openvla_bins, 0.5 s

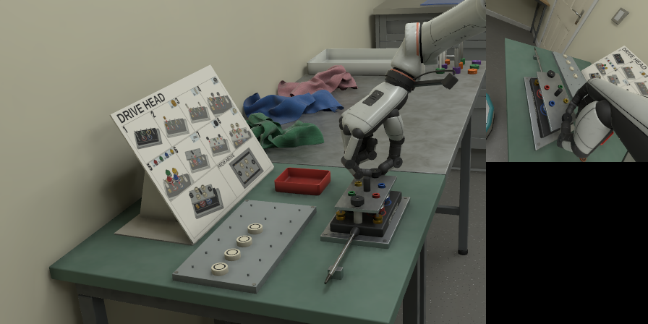R 273 32 1368, 10 93 35, -93 21 -30, 7, tips 24 45 154, 25 85 156, 9 62 97, -14 57 87, -30 57 78. Base. Camera 599, -9 -93 -35

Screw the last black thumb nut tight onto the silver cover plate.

129 128 128 135 191 152 0 129 129 128 128 128 128 128 129 124 128 129 124 127 129 124 128 128 128
